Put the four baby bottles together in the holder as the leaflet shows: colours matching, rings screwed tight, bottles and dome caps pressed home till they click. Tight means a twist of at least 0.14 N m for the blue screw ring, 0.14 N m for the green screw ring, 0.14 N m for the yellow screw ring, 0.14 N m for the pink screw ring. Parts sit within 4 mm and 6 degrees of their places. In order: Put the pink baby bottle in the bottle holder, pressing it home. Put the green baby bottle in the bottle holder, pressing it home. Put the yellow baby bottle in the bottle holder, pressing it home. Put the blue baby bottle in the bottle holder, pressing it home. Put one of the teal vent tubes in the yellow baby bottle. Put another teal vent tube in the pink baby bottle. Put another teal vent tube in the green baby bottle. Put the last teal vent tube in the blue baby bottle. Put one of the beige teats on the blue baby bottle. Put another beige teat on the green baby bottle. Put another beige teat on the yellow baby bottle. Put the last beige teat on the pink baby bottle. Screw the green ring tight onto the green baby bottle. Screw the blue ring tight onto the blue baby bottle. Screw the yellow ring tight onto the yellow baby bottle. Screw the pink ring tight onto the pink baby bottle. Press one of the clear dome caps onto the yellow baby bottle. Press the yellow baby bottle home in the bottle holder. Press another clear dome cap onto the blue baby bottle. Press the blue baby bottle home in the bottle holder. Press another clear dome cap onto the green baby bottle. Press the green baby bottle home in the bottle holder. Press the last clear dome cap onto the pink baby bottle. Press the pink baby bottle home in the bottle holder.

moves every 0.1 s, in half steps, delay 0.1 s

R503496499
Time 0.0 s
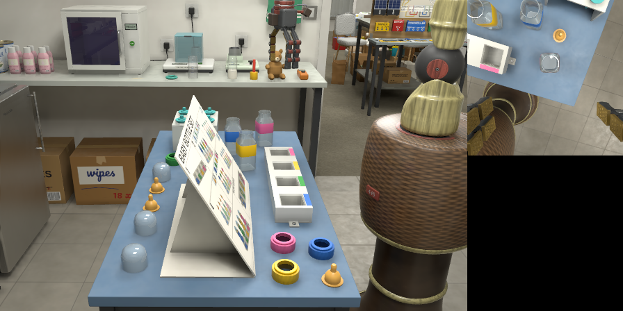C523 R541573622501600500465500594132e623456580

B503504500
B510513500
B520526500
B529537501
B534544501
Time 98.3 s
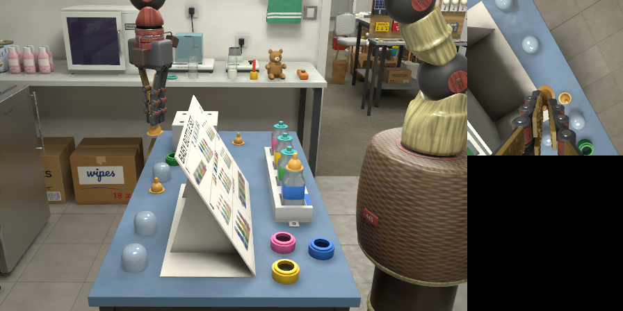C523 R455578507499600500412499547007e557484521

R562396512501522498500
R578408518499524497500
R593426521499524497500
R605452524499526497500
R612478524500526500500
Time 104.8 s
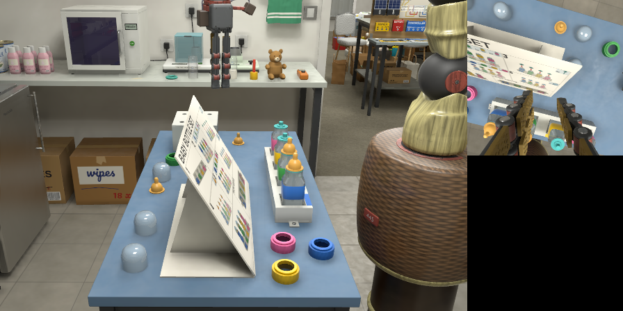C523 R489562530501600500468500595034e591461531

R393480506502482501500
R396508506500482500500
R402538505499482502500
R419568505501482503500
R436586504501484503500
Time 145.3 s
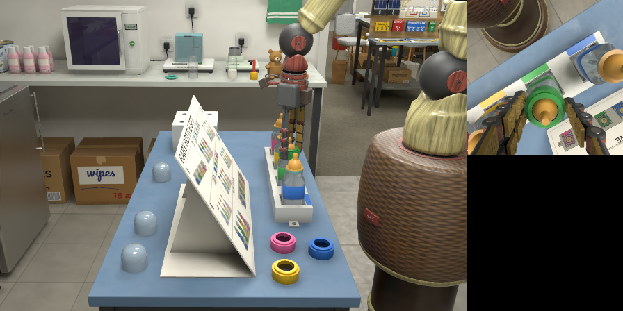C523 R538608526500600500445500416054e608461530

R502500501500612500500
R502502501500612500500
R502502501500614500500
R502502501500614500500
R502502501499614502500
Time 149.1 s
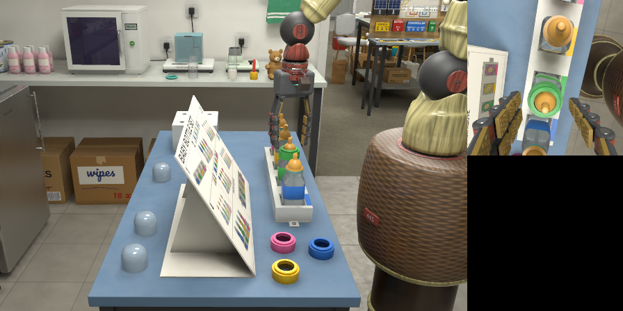C523 R539599526500600500597500524068e613459530

R512440438500464500500
R515472415500460500500
R515496408499460497500
R518518408499460497500
R517526409498460499500
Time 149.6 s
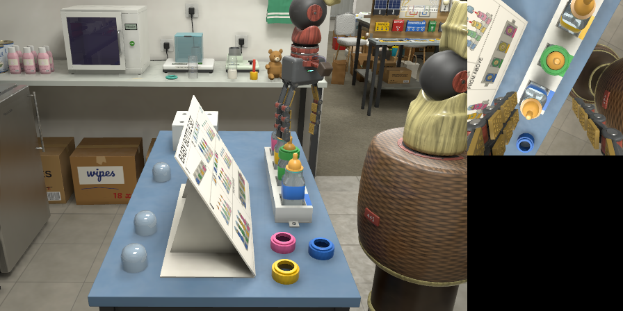C523 R542590509500600501585500552078e621456528

R520532412497460501500
R519536413497460501500
R518540415498458499500
R518542415498458499500
R517544417496460499500
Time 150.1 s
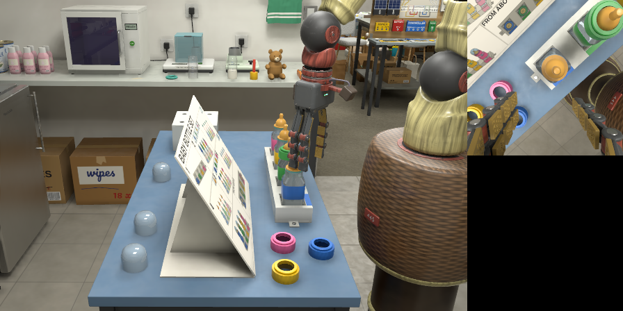C523 R545599487500600502562499578078e615458521

R518546418496460499500
R516548421497460501500
R516550424497460501500
R515554430497462501500
R512554440497466501500
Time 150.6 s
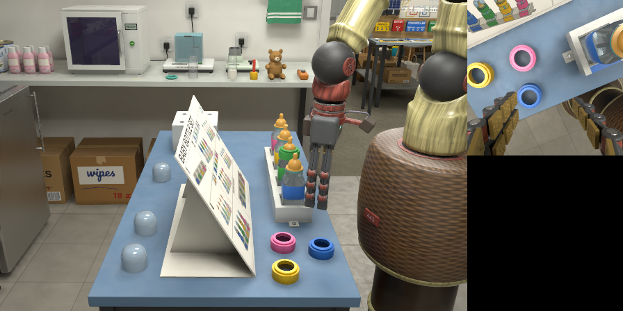C523 R549611466500600501533499595078e606464509

R510550461498474499500
R506540480498484499500
R503522492497492501500
hold
hold
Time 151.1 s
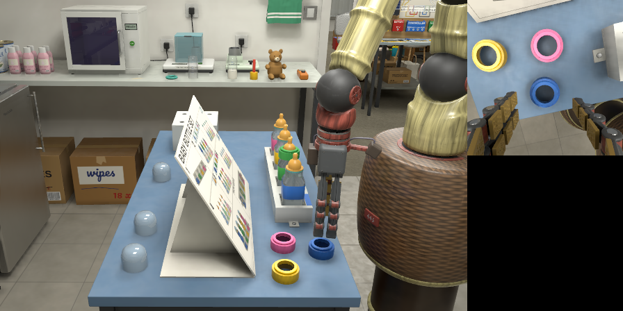C523 R550621458500600501517499599078e599469500

hold
hold
R501518503
R499540502
R501560503
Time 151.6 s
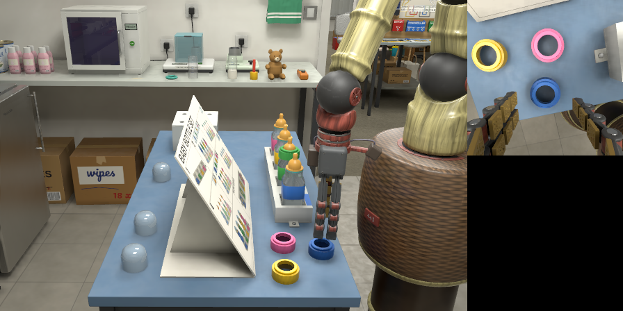C523 R550624459500600500517500599078e599470500

R499562502500500500464
R502554504
R502536504
R502516504
hold
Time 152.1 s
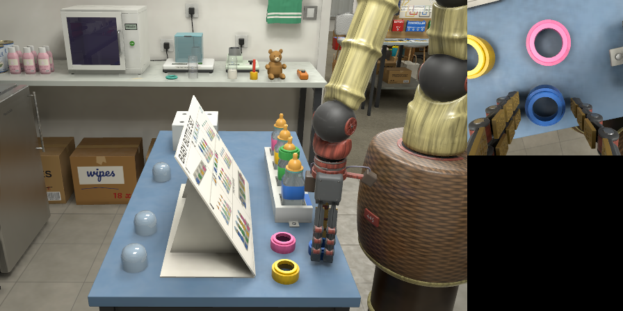C523 R550637459500600501517499599069e591477494

hold
hold
hold
hold
hold
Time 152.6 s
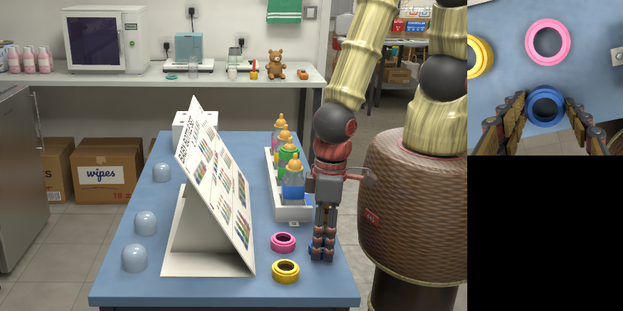C523 R550637459500600500517500599054e591478493

hold
hold
R501494503
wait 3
R503476502500498500500
R502452504500494500500
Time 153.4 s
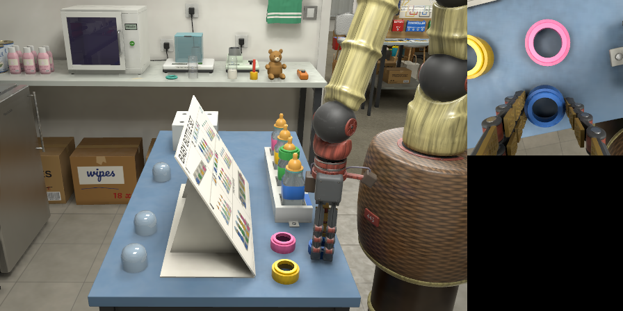C523 R550637459500600500517500599054e591478493

R499424504499482502500
R498412510500468500500
R496402517500460500500
R496402524501460498500
R492404533501460498500
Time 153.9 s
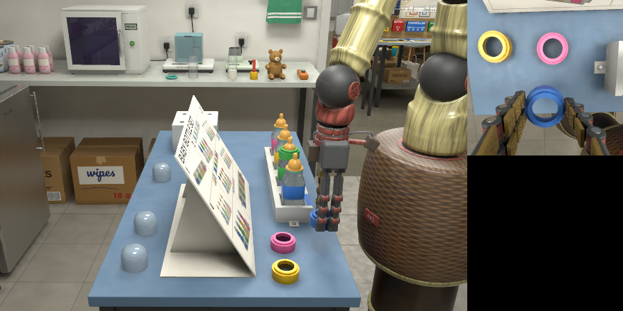C523 R550617461499600499494500600054e600468502

R488410542501458498500
R485416553501458498500
R484424565503458499500
R482434575502458501500
R479444583502458501500
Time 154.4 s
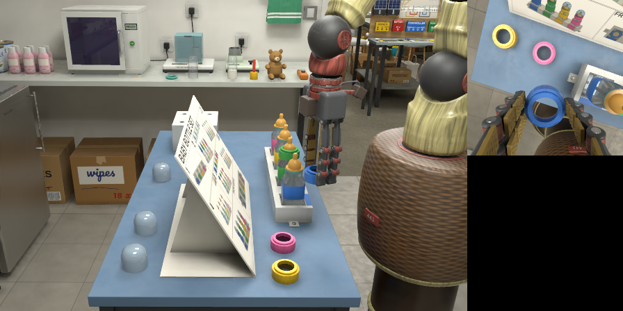C523 R546597473500600499460501591054e612460515

R477454589502458501500
R475462592503458499500
R476474591503460499500
R478488584504464501500
R484508562503474502500
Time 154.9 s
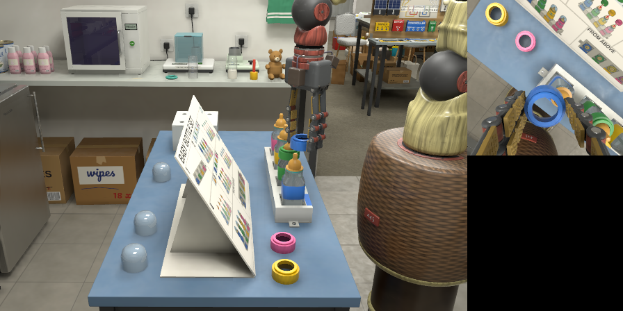C523 R541588494501600499430501572054e618456524

R491522538502482501500
R497520515
R501508506502496501500
hold
R503496502
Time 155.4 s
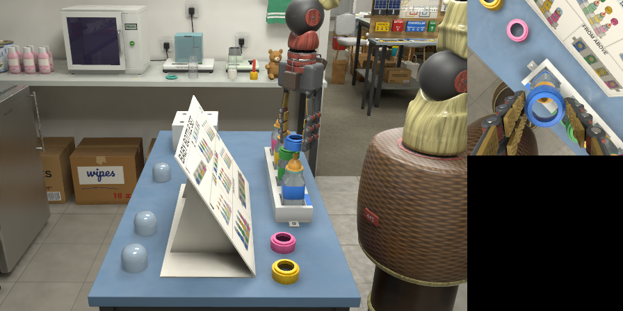C523 R539592500500600500423500564054e617457525

hold
R501506503
R502522504
R502542504
R502554504
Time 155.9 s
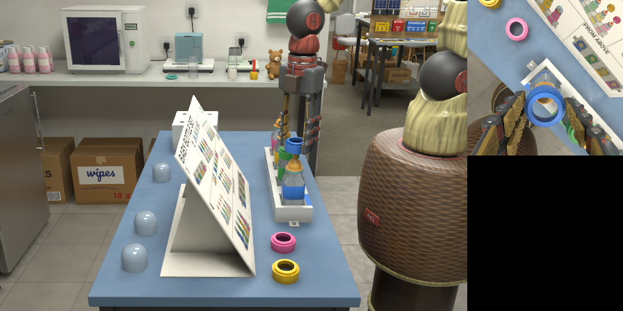C523 R539594500500600500423500564054e616457525

R503552502
R503538502
R502522501
R502514504
R501510503
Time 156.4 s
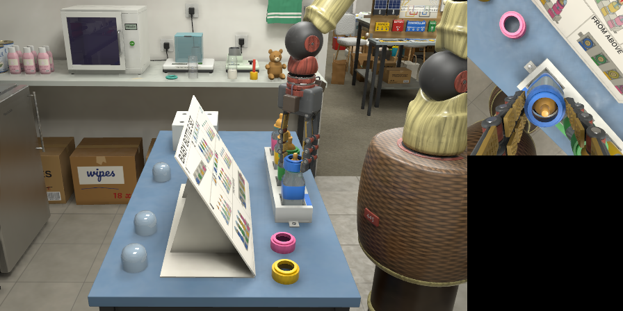C523 R539605500500600500423500564054e609460523

R501510503
R502508501
hold
R503498502
hold
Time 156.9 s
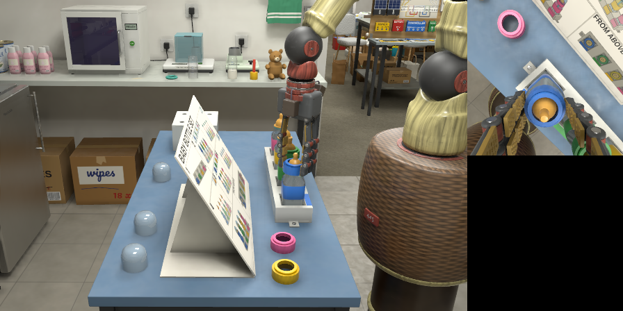C523 R539607500500600500423500564054e607461522

hold
R501500503500526500500
R503500502500554500500
R503502502498582499500
R502502501498600499500
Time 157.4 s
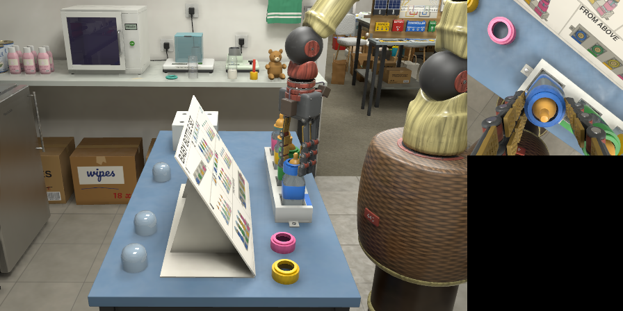C523 R539607500500600500440500580054e607461522

R502502501498610499500
R503502499500612500500
R503500499500612500500
R502500501498614499500
R502502501497614501500
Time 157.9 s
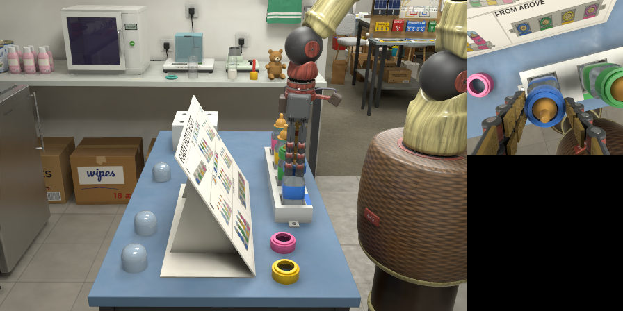C523 R539607500500600501529499596054e606461522

R502502501499614502500
R502502501500612500500
R502502501498612499500
R502502501497612501500
R503502502499614502500
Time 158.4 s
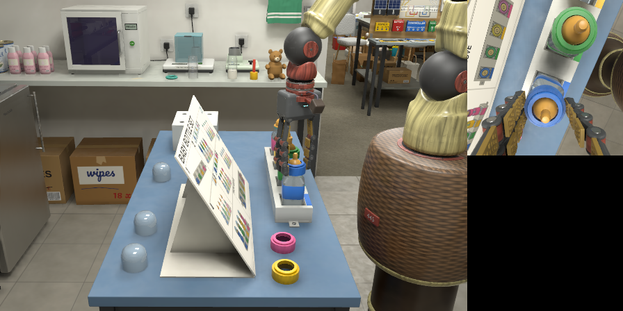C523 R539608500500600500595499530054e606462522

R502502501499614502500
R501502503500612500500
R501502503498612499500
R501502503499608502513
R502502504499580502500
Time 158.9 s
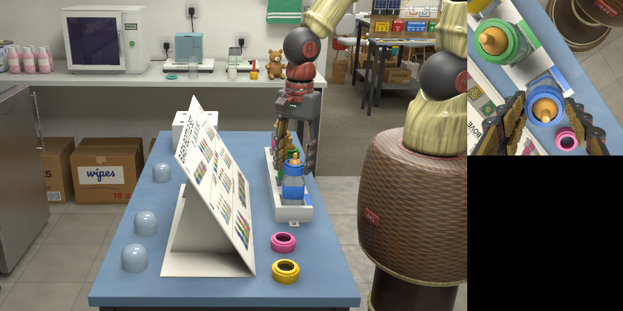C523 R538608500501600500579500439054e606462522

R502500504500546500500
R502500504500520500500
hold
R502496501
R502494501500498500500
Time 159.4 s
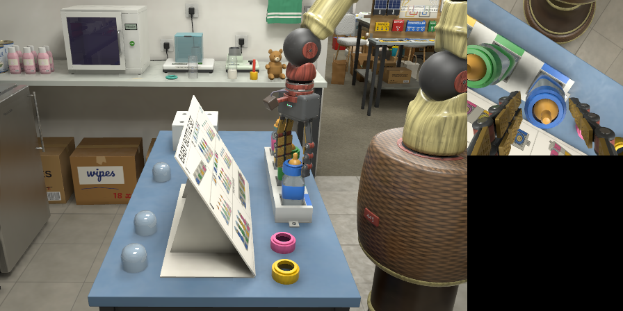C523 R539608500500600500557500418067e606462522

R503494502500486500500
R503494502500472500500
R503494502499454502500
R501496503500440500500
R501496503500418500500
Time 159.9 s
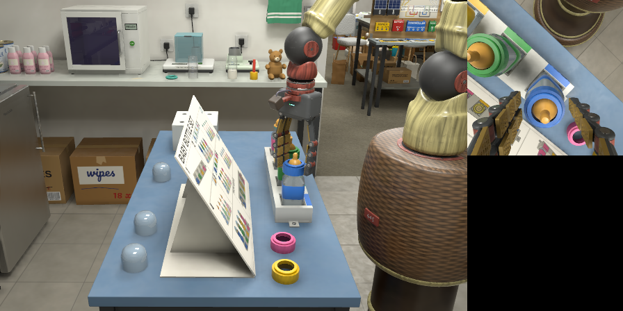C523 R539607500500600500574500433067e606461522

R501498503500400500500
R502498501500388500500
R503498502500386500500
R502496504500386500500
R502496504500386500500
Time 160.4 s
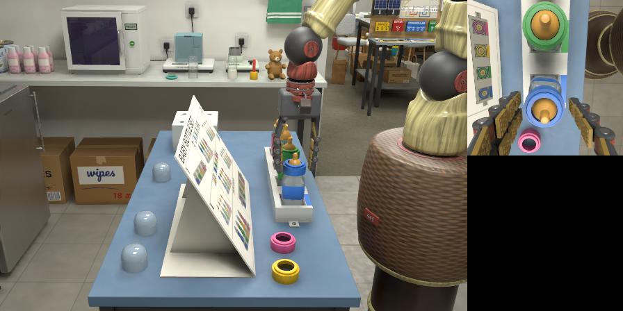C523 R539607500500600500599500516068e606461522

R501498503500386500500
R502498501500386500500
R501498503500386500500
R501496503500386500500
R501496503500386500500
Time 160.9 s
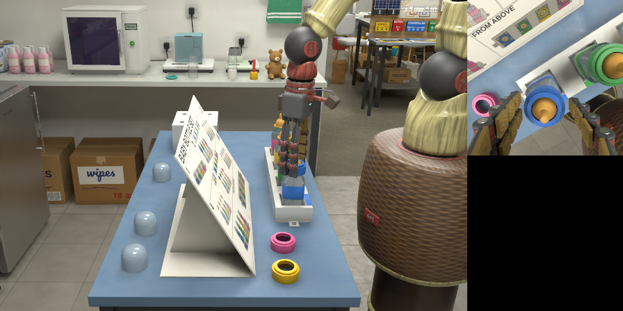C523 R539607500500600500541500591068e606461522

R502498501500386500500
R502498501500386500500
R502498501500386500500
R501496503499386502500
R502498504499386502500
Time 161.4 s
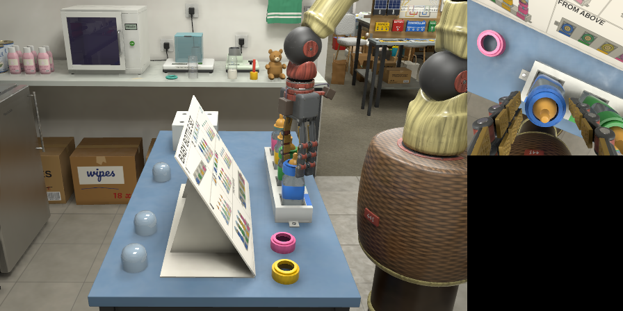C523 R539607500500600500446500584068e606461522

R502498504502388501500
R501498503502388501500
R500496500500386500500
R502496501500386500500
R503496502500386500500
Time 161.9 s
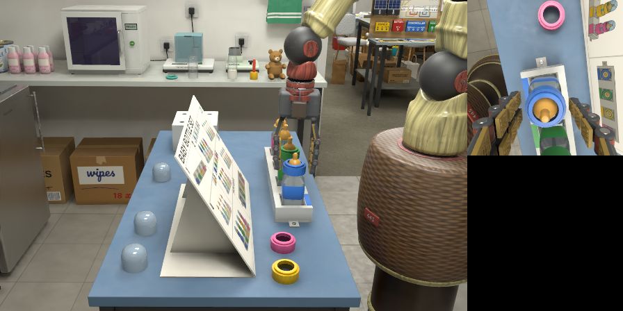C523 R539607500500600500400500502068e606461522

R502498504500386500500
R501498503500386500500
R501498503499386502500
R502496501499386502500
R503496502500392500475
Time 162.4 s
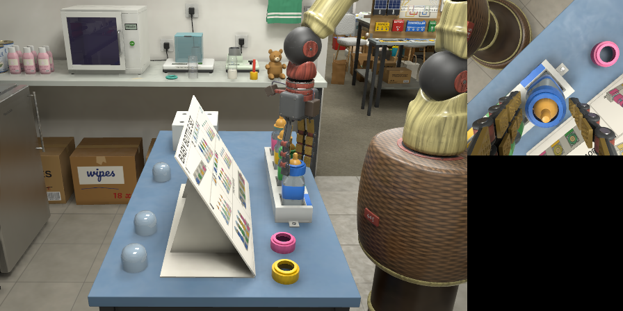C523 R539607500500600500444500417068e606461522

R502496501500420500500
R501498503500454500500
R501498503500482500500
hold
hold
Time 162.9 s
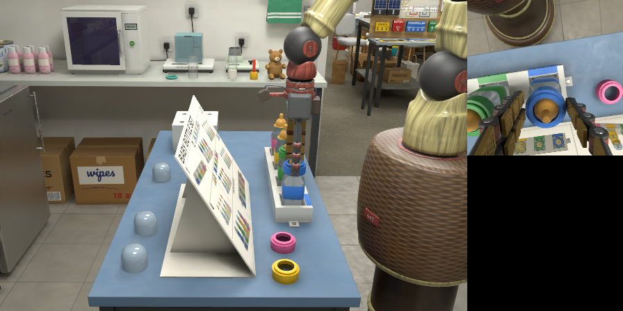C523 R539607500501600500490500400056e606461522

hold
R502498501500526500500
R502498501500554500500
R502500501500584500500
R502500504499600502500
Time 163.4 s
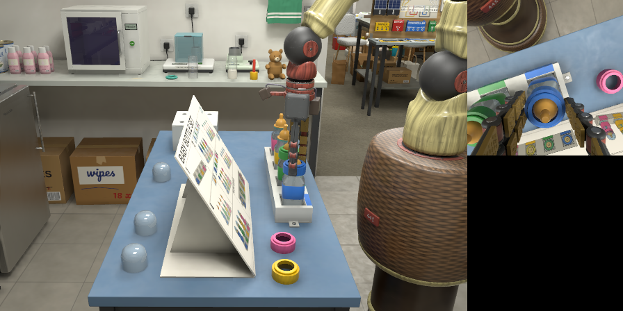C523 R539607500500600500467500406054e606461522

R502500504499612502500
R502502504500614500500
R501502503500614500500
R502502504500614500500
R502502504500614500500
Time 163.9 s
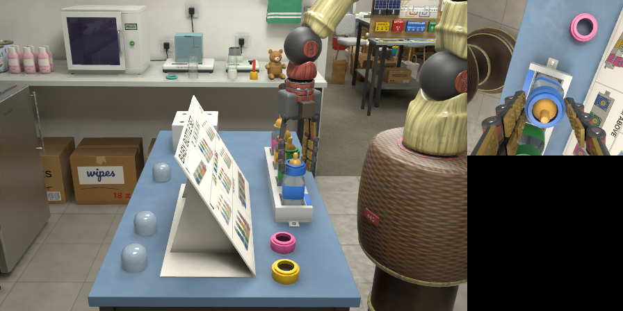C523 R539608500500600500404500473054e606461522

R502502504500614500500
R502502504500614500500
R502502504500614500500
R502502504500616500500
R503502502500616500500
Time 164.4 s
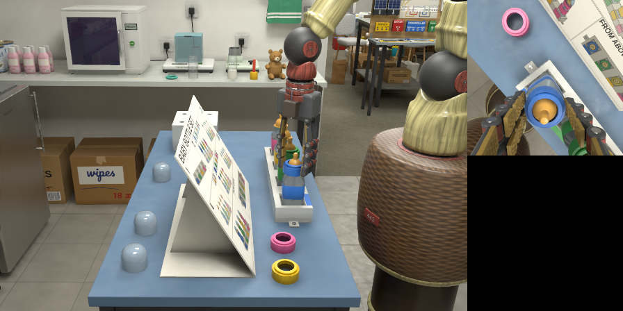C523 R539608500500600500425500566054e606461522

R503502502500614500500
R503502502500614500500
R505502503500614500500
R505502503500614500500
R503502502500614500500
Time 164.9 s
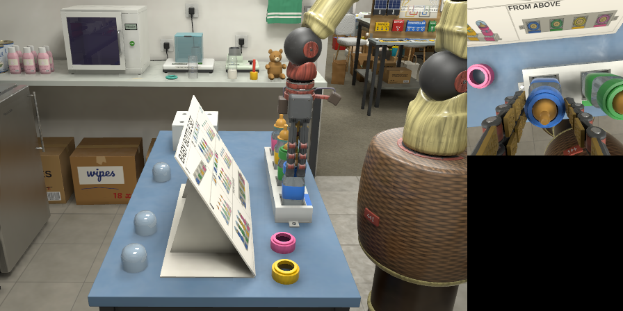C523 R539608500500600500514500599054e606461522

R503502502500614500500
R503502502500614500500
R503502502500614500500
R503502502498614499500
R503502502498614499500
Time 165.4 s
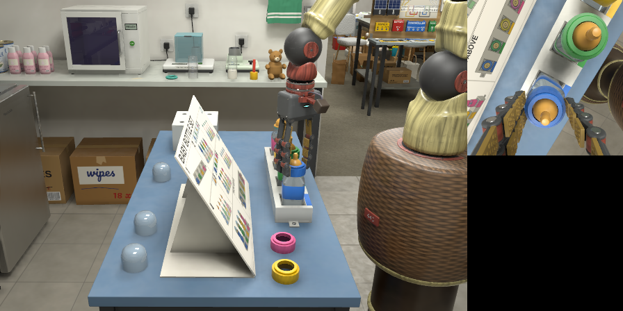C523 R539608500500600500590500543054e606462522

R503502502500616500500
R503502502500616500500
R503502502500614500500
R503502502500608500512
R503502502500580500500
